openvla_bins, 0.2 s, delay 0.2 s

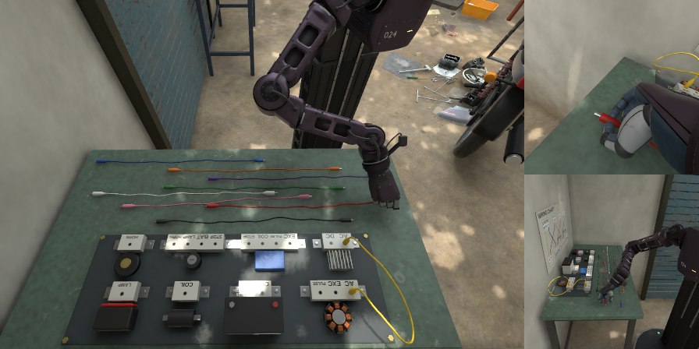R 353 74 691, 40 53 75, 6 80 -60, 0, tips 15 30 89, 16 47 91, 6 37 57, -8 34 51, -18 33 46. Base. Camera 636, 0 -56 -83

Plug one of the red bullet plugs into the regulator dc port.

114 125 107 88 89 109 0 128 129 127 128 128 128 128 128 127 128 128 127 128 127 128 128 128 128
